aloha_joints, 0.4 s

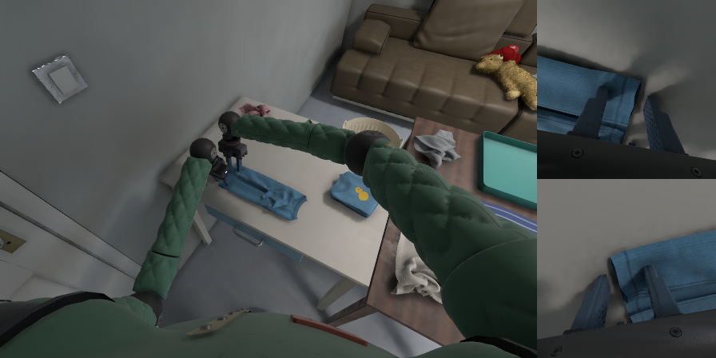R joints 64 0 -92 61 -103 80 86, 763 219 775, -19 1 -98, -39 -92 7, 39. L joints 7 13 -7 105 20 -101 -11, 683 253 776, 13 -13 -98, 39 92 -7, 41. Torso joints 812. Base. Head 6 53. Camera 137 11 1562, 59 6 -81, 10 -100 0
[0.128, 0.221, -0.119, 1.841, 0.354, -1.770, -0.190, 0.37, 1.115, -0.003, -1.610, 1.063, -1.791, 1.395, 1.494, 0.35, 0.812, 0.000, 0.000, 0.000, 0.099, 0.929]

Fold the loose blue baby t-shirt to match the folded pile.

[0.128, 0.219, -0.120, 1.836, 0.357, -1.767, -0.191, 0.31, 1.114, -0.005, -1.614, 1.060, -1.792, 1.397, 1.494, 0.31, 0.812, 0.000, 0.000, 0.000, 0.098, 0.929]
